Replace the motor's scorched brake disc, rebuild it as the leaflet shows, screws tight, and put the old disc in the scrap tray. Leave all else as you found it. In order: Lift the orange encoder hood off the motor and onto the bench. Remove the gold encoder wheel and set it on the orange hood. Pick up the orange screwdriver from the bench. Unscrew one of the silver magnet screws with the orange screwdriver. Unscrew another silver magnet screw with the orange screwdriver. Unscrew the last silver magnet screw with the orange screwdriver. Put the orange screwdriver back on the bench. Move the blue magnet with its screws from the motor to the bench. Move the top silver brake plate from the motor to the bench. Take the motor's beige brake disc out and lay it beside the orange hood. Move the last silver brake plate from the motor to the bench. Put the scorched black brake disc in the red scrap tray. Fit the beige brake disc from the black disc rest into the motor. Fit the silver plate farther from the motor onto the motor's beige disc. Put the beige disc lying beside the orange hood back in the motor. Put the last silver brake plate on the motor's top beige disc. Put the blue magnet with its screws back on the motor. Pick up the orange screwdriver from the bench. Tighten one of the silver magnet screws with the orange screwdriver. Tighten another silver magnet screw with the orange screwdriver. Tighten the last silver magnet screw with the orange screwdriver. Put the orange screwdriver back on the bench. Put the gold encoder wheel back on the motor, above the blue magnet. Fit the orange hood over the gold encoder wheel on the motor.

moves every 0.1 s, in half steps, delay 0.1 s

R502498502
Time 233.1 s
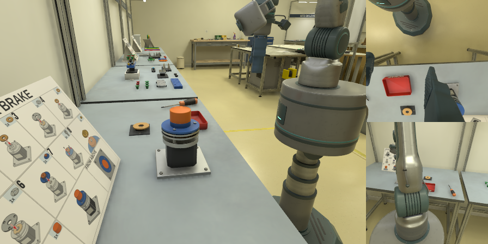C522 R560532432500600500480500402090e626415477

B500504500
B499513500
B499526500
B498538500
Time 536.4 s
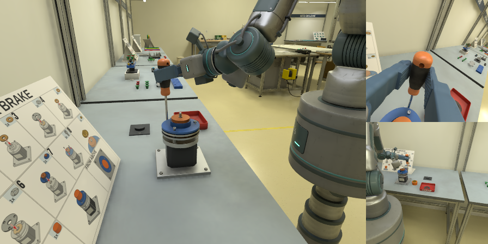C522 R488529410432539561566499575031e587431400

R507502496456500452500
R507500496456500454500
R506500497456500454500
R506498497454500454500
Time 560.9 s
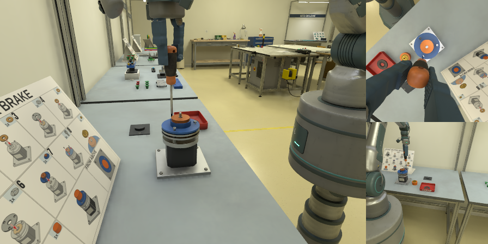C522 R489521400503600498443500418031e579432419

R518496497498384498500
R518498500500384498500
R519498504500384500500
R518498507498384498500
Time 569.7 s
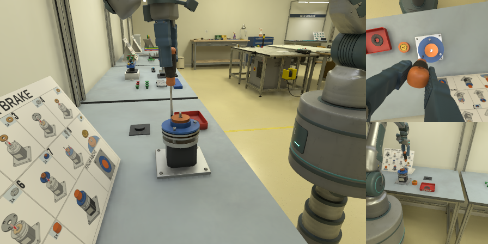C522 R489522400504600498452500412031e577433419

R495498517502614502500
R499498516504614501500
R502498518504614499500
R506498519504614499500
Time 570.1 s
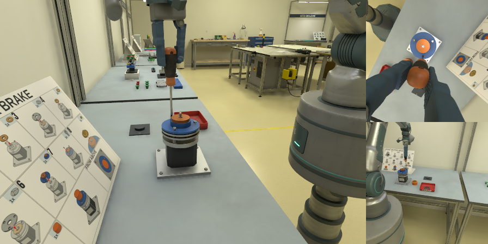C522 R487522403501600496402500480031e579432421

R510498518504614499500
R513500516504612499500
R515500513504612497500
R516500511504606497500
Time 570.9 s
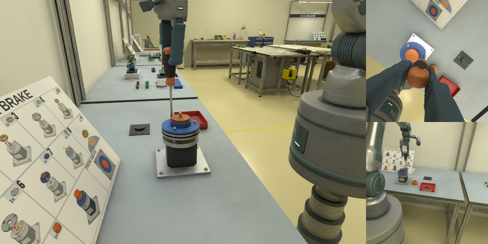C522 R490522408496600498453500588031e583428422

R504496501
R502494500502490498500
R497492496502450498500
R493492493500406498500
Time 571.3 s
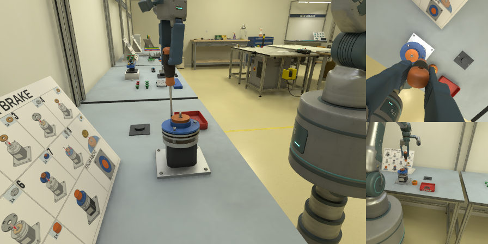C522 R490522407497600498446500584031e582429422

R492494489500388498500
R491498487498384500500
R497498486496384503500
R501498485496384501500
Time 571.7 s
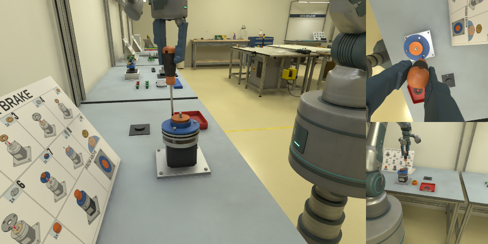C522 R488521405501600498401501515031e579432420

R505496485498384500500
R507496486498384500500
R512496487496384501500
R515496491496384499500
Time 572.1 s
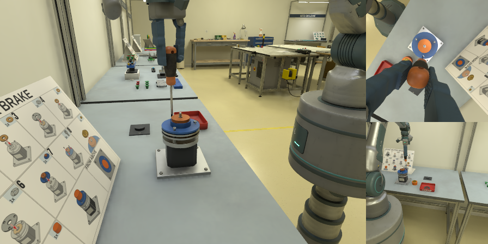C522 R488521401502600498426501433031e578432419

R517496493498384498500
R517496495498384498500
R518496500498384500500
R519498504498386498500
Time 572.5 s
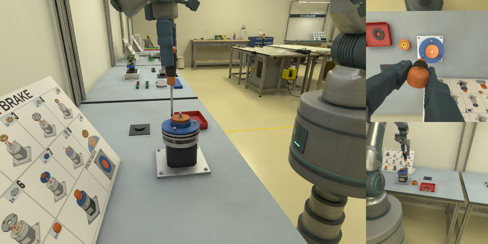C522 R491521399504600500506500400031e580431418

R520498506498386498500
R516496509500384498500
R515496513500384498500
R513498516500384498500
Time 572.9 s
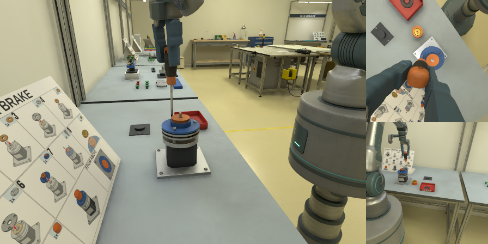C522 R494521401503600502581499441031e583429418

R510498518500384500500
R508496519500384498500
R502496518500384498500
R499496516500388498500
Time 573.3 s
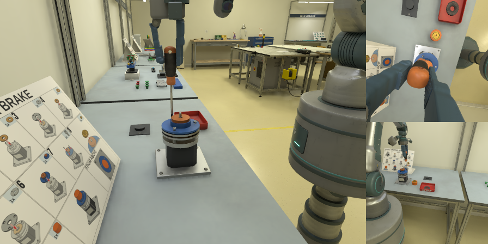C522 R496521404500600503597500525031e585427420

R498498513500412500500
R500498508502442500500
R501500506502472500500
R502504502
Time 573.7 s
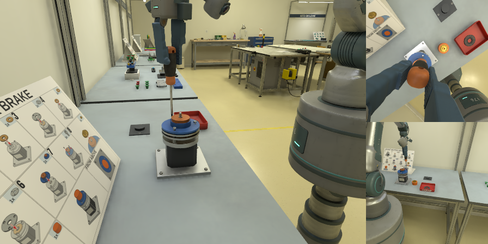C522 R495521406498600503567499574031e586427420

R502504502500498500500
hold
hold
hold
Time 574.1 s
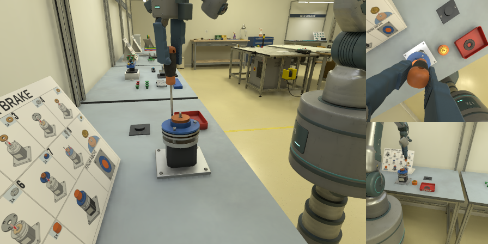C522 R495521406498600503565499576031e585427420

R506506499500534500500
R509506494500564500500
R508504490502578500500
R508502490502582498500
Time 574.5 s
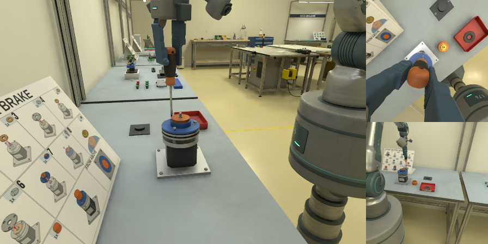C522 R495522405498600503585500552031e585427420

R506502489500584498500
R504502489500586500500
R502500489500586500500
R500500490500584500500
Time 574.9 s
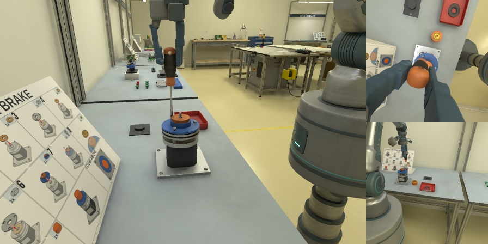C522 R495522402501600505600500491031e584428418

R498500492498584500500
R496500493498584500500
R495500493498586500500
R493500495500586500500
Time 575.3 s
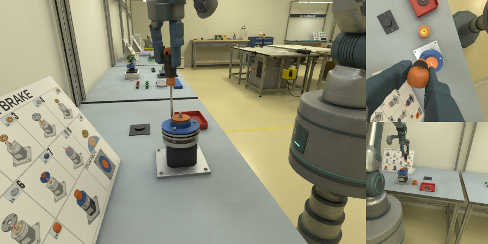C522 R494522400503600503575500434031e581430418

R491500498500584500500
R492500500500584500500
R492500502500584502500
R492500502500584502500
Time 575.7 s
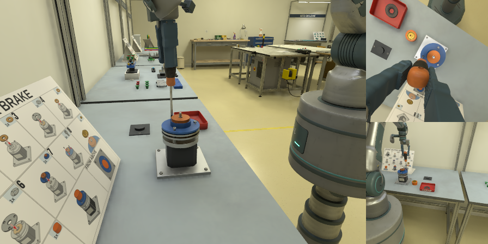C522 R492522399505600501521500402031e579432418

R491500506500586502500
R491500508500586502500
R492500510500584502500
R494500509502584502500
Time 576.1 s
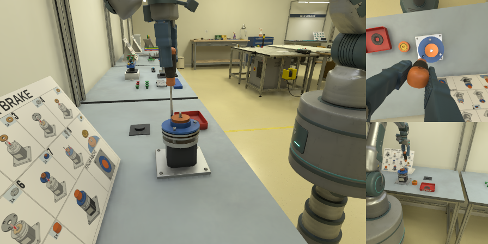C522 R489522400504600498458500409031e577433419

R496500511502584502500
R496500513502584502500
R499500515502586500500
R501500514502586500500
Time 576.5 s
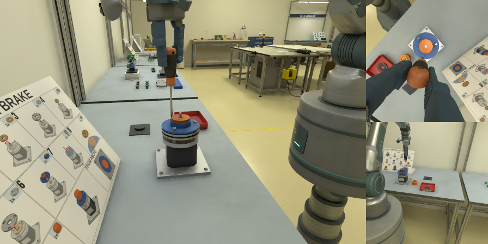C522 R488522402502600497413500451031e577433420

R503500516502586502500
R505500515502586502500
R507500515502586500500
R507500513502582500500
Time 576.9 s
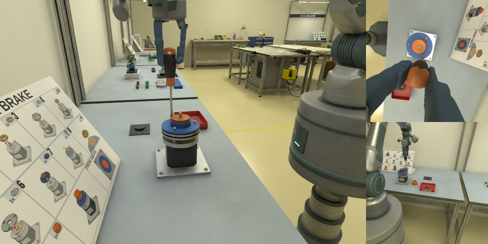C522 R488522405499600496401500512031e579431421

R508500511502564500500
R507500507502544500500
R507500505502534498500
R502496502500502500500
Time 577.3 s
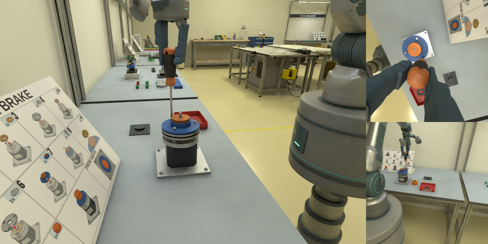C522 R489522406498600497414500550031e581430422

R502496500500490500500
hold
R502496502500498500500
hold
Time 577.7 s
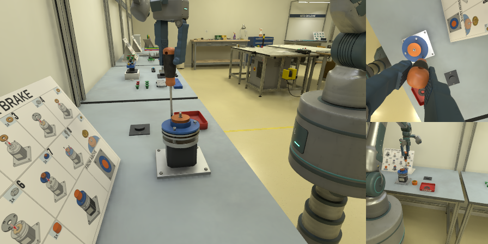C522 R488522406498600497413500549031e580430421

hold
R502494502498500502500
R502490502
R502488502
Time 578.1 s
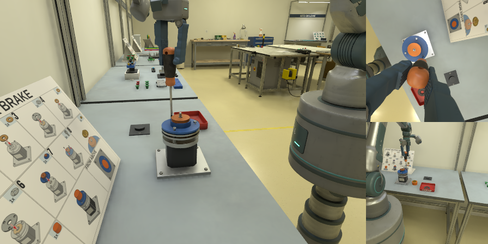C522 R488522406498600497412500548031e581430422

R502490502500498502500
R502488498500464500500
R498486490498418500500
R495490485498394500500
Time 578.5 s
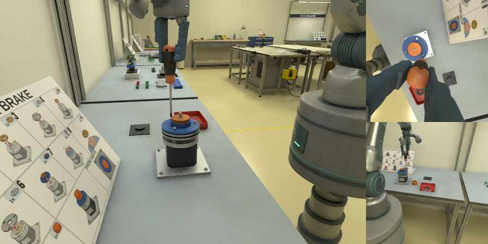C522 R488519406498600496405499530031e580430421

R495494483498388500500
R496496478498388500500
R497498476498388500500
R499496472498388500500
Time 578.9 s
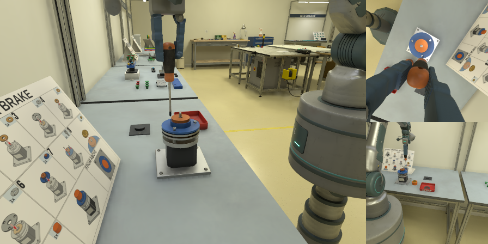C522 R486519401502600496415499448031e577433419

R500496469498388500500
R506498466498388500500
R510498466498388500500
R516496466498386500500
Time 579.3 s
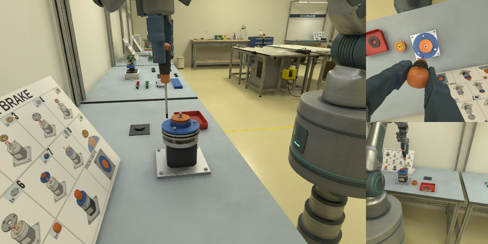C522 R486519394504600498484499401031e575435415

R521496471500386498500
R526496477500388498500
R531496480500388498500
R532496486498388500500
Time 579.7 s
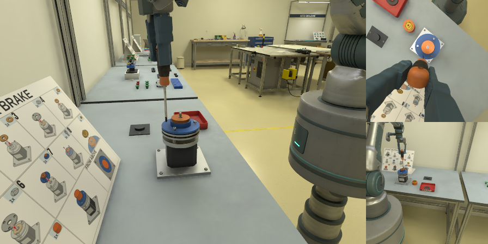C522 R491519387504600502565499424031e579433412

R531496494498388500500
R529496500500386498500
R524498506500386498500
R516498509500388500500
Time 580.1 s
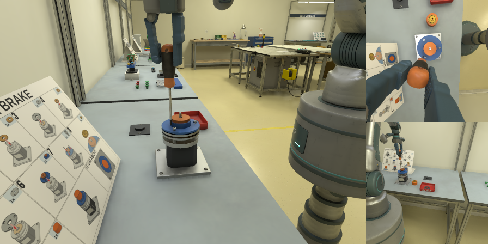C522 R497519386501600504600499500031e584429412

R511498514500388500500
R503496516500386500500
R495498515500386500500
R490498512500388500500
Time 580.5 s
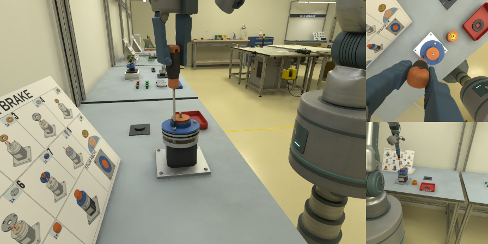C522 R498519388498600503565500576031e587427414

R490498510500390502500
R493500507500422502500
R499500504500466502500
R500502502
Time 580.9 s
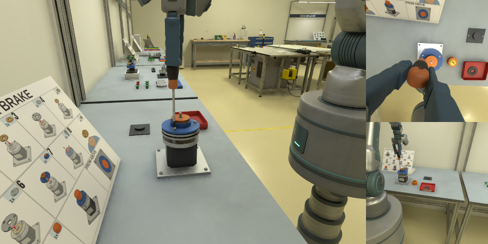C522 R495520390496600501504499600031e586427415

R502504502
R504504501
hold
R502504502
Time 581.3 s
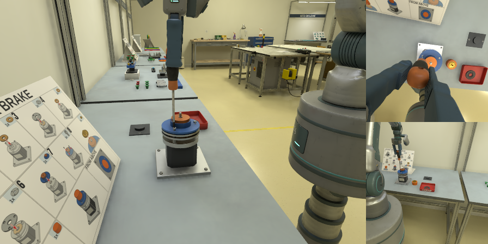C522 R495520390495600501503499600031e586427415

hold
hold
R504494501
R504482501
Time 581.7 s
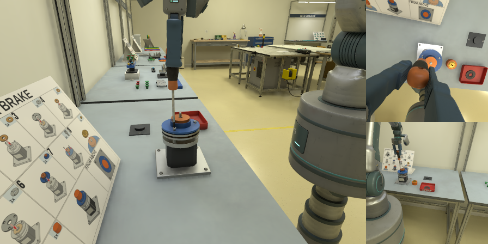C522 R495520390495600501503499600031e586427415

R502470502
R503464504
R508464519
R514466540500498500500
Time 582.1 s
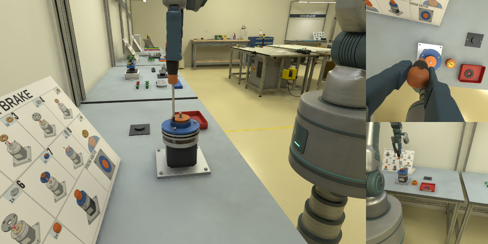C522 R495515390495600501503499600031e588426416

R516476538
R508486519
hold
hold
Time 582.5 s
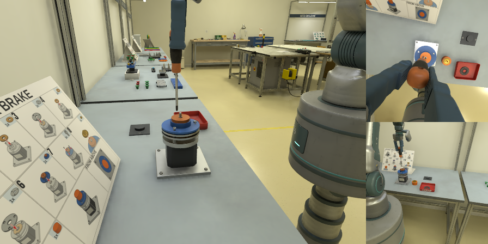C522 R497511396496600501502499600031e590425418

hold
hold
R499504486
R494516469498502500500
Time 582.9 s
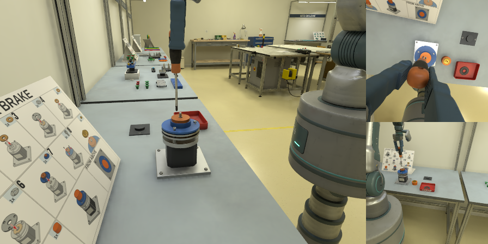C522 R497511395496600501502499600031e589425417

R494532469
R497540482
R501534494
R504520499
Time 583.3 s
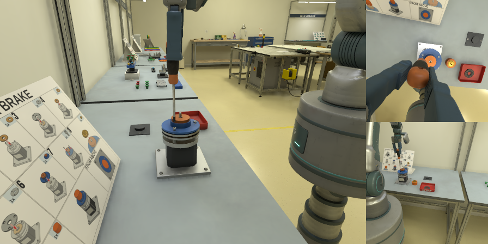C522 R495519390496600501503500600031e586427415

R504510501
hold
hold
R506500501500530500500
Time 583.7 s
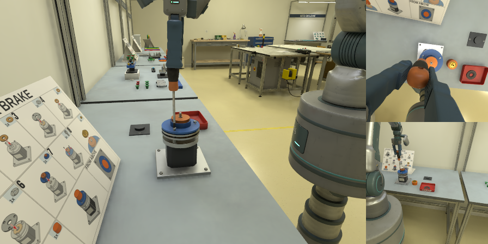C522 R495521389496600500503500600031e586428415

R510502500500564502500
R513500495500588502500
R513498493500602500500
R511498492500608500500
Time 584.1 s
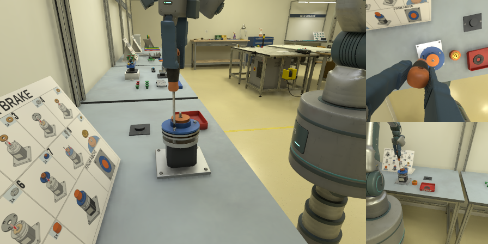C522 R497521388496600503552500586031e587427413

R508498490500608500500
R506498489500606500500
R504498489500606500500
R500498488500608500500
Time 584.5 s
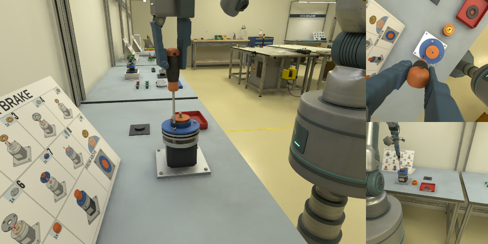C522 R498521385500600505598499521031e585429411

R498498488500608502500
R496498491500608502500
R495498493500608502500
R491498496500608502500
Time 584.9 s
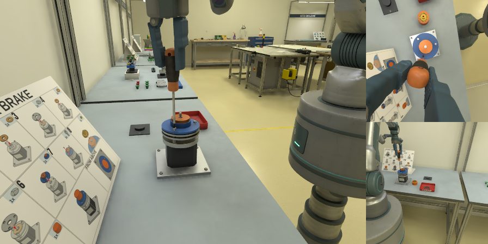C522 R497521383504600504582499442031e581431410

R489498496500606502500
R490498500500606502500
R488498502500608502500
R489498506500608502500
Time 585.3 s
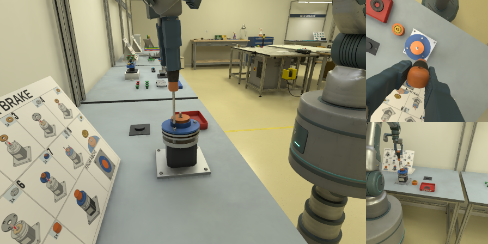C522 R494521382505600500514499401031e579433411

R489498508502608502500
R492498510502608502500
R494498511502606502500
R497498515502606502500
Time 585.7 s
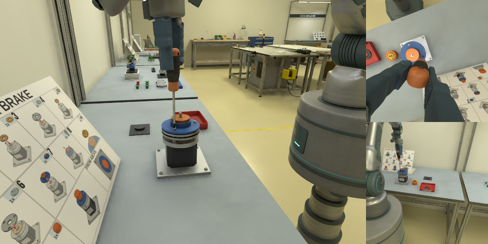C522 R491521383504600496436499423031e578433412

R497498517502608500500
R501498516502608500500
R505498515502606500500
R509498515502606500500
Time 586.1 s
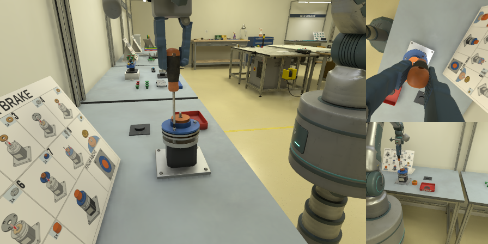C522 R490521386500600494400499494031e580431414

R509498515502608500500
R511500512502608498500
R512500510502600498500
R509500506502562498500
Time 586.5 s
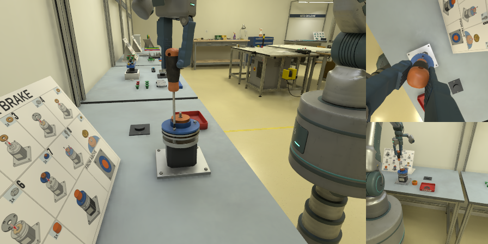C522 R492521389496600497427499568031e583429415

hold
R505500503500502500500
R505500503
hold
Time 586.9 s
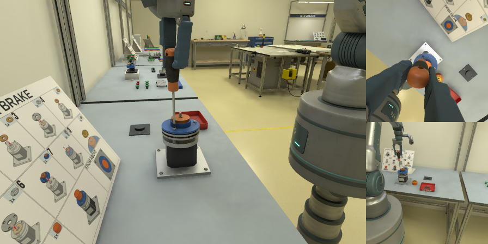C522 R493521389495600497441500581031e584429415

hold
R502496502
R500492500500490500500
R497492496500450500500
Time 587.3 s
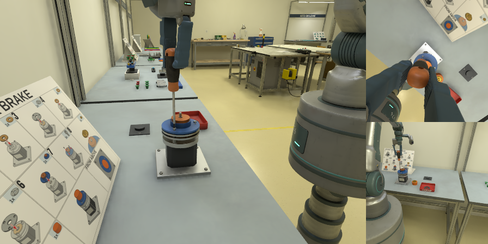C522 R492521389496600497440500580031e584429415

R493494493500406500500
R492496489500388500500
R495496487498386500500
R499496486498384500500
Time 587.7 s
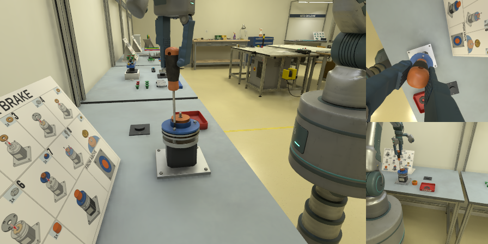C522 R490520387499600496403500524031e580431414

R504496487498384500500
R506496487498384500500
R510496488498386500500
R512496489498386500500
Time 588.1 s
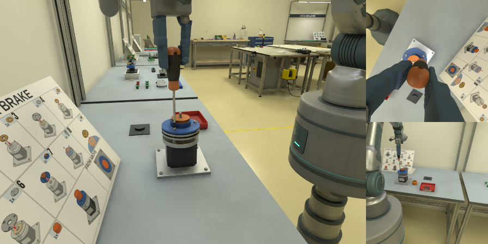C522 R491520384502600496420500440031e579433412

R515498493498384498500
R517498495498384498500
R518496497498384498500
R518496500498384500500
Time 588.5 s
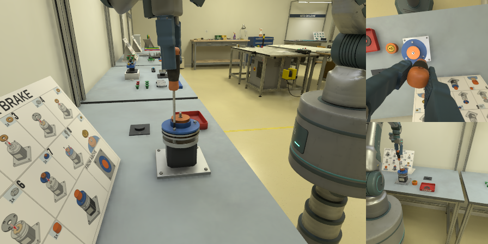C522 R494520382505600499496499400031e579433411

R518496507500384500500
R516496511500384498500
R516496511500384498500
R513498514500384498500
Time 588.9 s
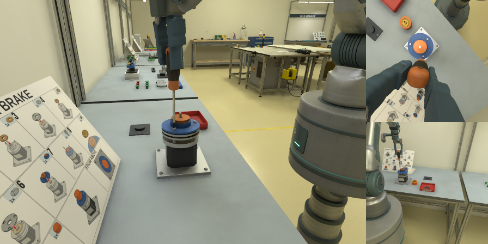C522 R497520383504600503575499434031e582431411

R511496514500384500500
R507496517500386500500
R503496518500386500500
R500496518500384500500
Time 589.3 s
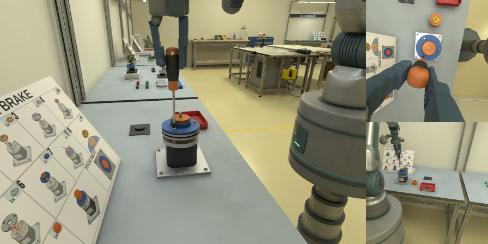C522 R498520386500600504599499516031e585428412

R497496517500388500500
R498498511502412500500
R499498506502442500500
R501500504500470502500
